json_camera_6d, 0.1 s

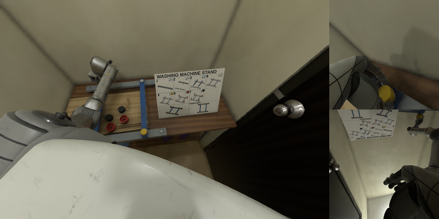R 281 406 368, 49 -67 -55, -60 -72 35, 104, tips 9 -10 133, 25 112 135, 7 113 135, -11 113 131. L -477 -205 876, -1 53 85, 92 34 -20, 29, tips 15 -27 134, 25 -72 135, 6 -73 135, -11 -44 71. Base. Camera 718, 0 -53 -85
{"right": {"position": [0.281, 0.406, 0.368], "rotation": [0.633, -0.159, 0.758, -0.596, -0.725, 0.345], "gripper": 0.104, "thumb": [0.009, -0.010, 0.133], "index": [0.025, 0.112, 0.135], "middle": [0.007, 0.113, 0.135], "ring": [-0.011, 0.113, 0.131]}, "left": {"position": [-0.477, -0.205, 0.876], "rotation": [0.397, -0.775, 0.491, 0.918, 0.342, -0.201], "gripper": 0.029, "thumb": [0.015, -0.027, 0.134], "index": [0.025, -0.072, 0.135], "middle": [0.006, -0.073, 0.135], "ring": [-0.011, -0.044, 0.071]}, "base": [0.000, 0.000, 0.000]}

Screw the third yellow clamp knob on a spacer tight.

{"right": {"position": [0.280, 0.407, 0.367], "rotation": [0.633, -0.160, 0.757, -0.596, -0.725, 0.345], "gripper": 0.104, "thumb": [0.009, -0.010, 0.133], "index": [0.025, 0.112, 0.135], "middle": [0.007, 0.113, 0.135], "ring": [-0.011, 0.113, 0.131]}, "left": {"position": [-0.478, -0.204, 0.875], "rotation": [0.776, -0.534, 0.336, 0.631, 0.660, -0.407], "gripper": 0.012, "thumb": [0.020, -0.070, 0.116], "index": [0.023, -0.053, 0.129], "middle": [0.005, -0.054, 0.127], "ring": [-0.011, -0.044, 0.068]}, "base": [0.000, 0.000, 0.000]}
